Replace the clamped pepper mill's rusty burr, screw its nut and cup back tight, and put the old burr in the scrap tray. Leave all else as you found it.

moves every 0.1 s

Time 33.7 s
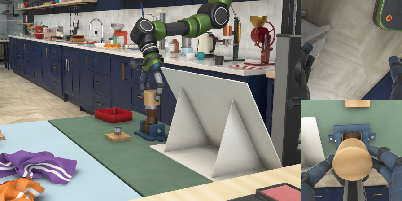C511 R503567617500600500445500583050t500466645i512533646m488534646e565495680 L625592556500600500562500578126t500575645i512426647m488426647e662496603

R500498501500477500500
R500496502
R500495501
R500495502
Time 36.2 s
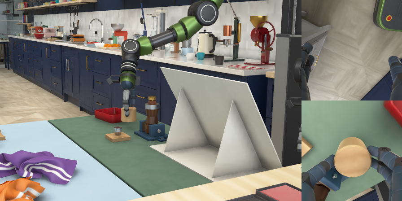C511 R480588644501600500516500599050t500467645i512533646m488534646e556493687 L625592556500600500562500578126t500575645i512426647m488426647e662496603

R500532502500522501500
R501524500500520501500
R502518500500517501500
R502510500500512501500
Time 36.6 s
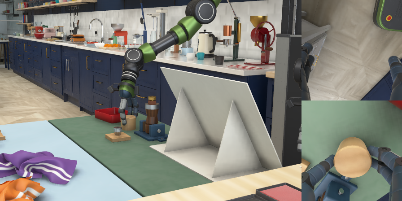C511 R480595644501600500535500594050t500467645i512533646m488534646e553491686 L625592557500600500562500578126t500575645i512426647m488426647e662496603

hold
hold
hold
hold
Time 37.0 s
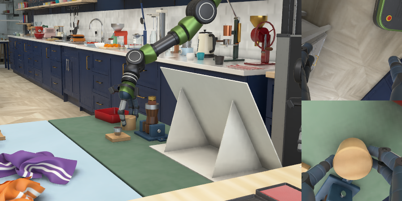C511 R480596644500600500541500591049t500467645i512533646m488534646e553491685 L625592556500600500562500578126t500575645i512426647m488426647e662496603

hold
R503502501t500511498i500491499m500491499
R503501501t500501500i500499500m500500501
R503499501t500499500i500501500m500501500
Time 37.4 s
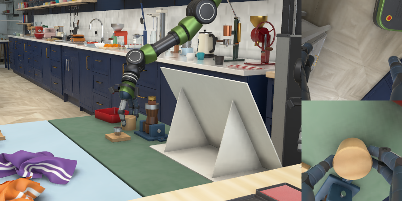C511 R480596644500600500540500591052t500465645i512534646m488535647e553491685 L625592556500600500562500578126t500575645i512426647m488426647e662496603

R503496501t500498500i500503500m500502500
R502487501t500497500i500504500m500504500
R502476500t500494500i500506500m500506500
R503463499500502501500t500494500
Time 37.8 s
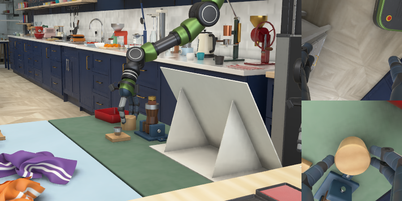C511 R480592644500600500540500592062t500461645i512539646m488539647e557493687 L625592556500600500562500578126t500575645i512426647m488426647e662496603

R506452496500504501500t500496501
R511443489500506500500
R517438482500508500500
R523438475500509499500
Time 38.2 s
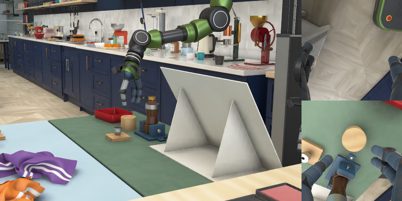C511 R483574640500600499546501589066t500458646i512541646m488541646e568499689 L625592557500600500562500578126t500575645i512426647m488426647e662496603

R528441469500510500500
R533451463500510500500
R537463458501510500500
R537478458500510499500
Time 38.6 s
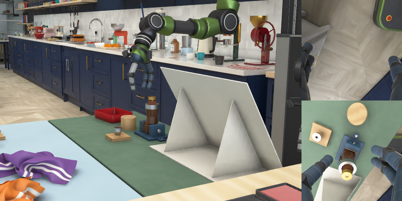C511 R494559628499600500556500583066t500458646i512541646m488541646e577501689 L625592556500600500562500578126t500575645i512426647m488426647e662496603

R533489462500510499500
R526499470500509499500
R519503479500507500500
R512504488
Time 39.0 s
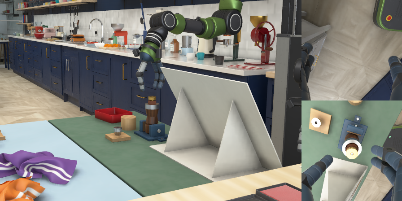C511 R502558618500600500564500577066t500458646i512541646m488541646e580502687 L625592556500600500562500578126t500575645i512426647m488426647e662496603

R506502495
R502500499500501500500
R501499500
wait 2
R501503501t500505500i500495500m500495500
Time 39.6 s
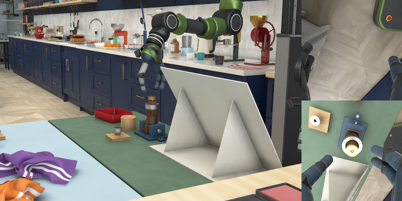C511 R503559617500600500565500576066t500458646i512541646m488541646e580502686 L625592556500600500562500578126t500575645i512426647m488426647e662496603

R501506501
R501510501t500505500i500495500m500495500
R501512501t500505500i500495500m500495500
R501513501t500505500i500495500m500495500
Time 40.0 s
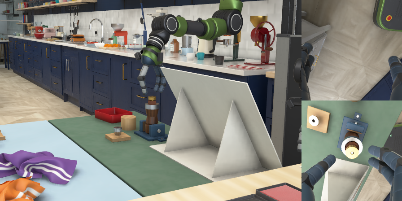C511 R503561617500600500565500576055t500463646i512536646m488536647e580502686 L625592556500600500562500578126t500575645i512426647m488426647e662496603

R501513501t500505500i500495500m500495500
R500511501t500505500i500495500m500495500
R500509501t500506500i500495500m500495500
R500506501t500506500i500496500m500495500
